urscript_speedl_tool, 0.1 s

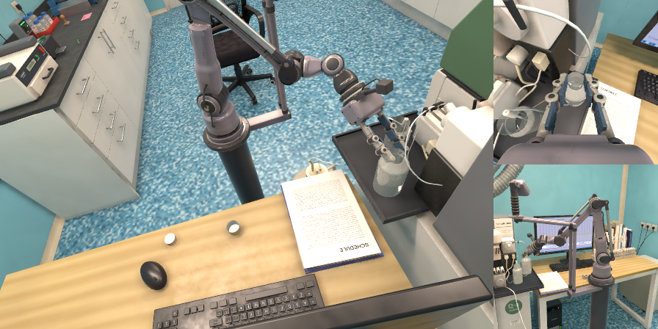R 228 508 413, 43 58 -69, -84 -1 -54, 29. Camera 1506, -17 75 64, 98 22 0

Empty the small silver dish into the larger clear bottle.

speedl(in_tool([-0.032, 0.005, -0.036, 0.00, 0.00, 0.00]), a=5)
rq_move(206)
